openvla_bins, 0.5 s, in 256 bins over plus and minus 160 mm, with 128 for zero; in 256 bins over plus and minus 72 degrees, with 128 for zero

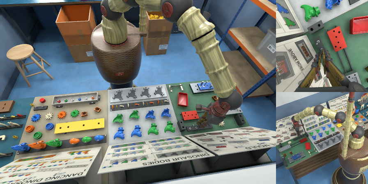R 361 186 775, -3 56 83, 26 -80 54, 4. Base. Camera 800, 2 -56 -83

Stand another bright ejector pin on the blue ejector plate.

131 111 111 128 127 127 0 128 128 128
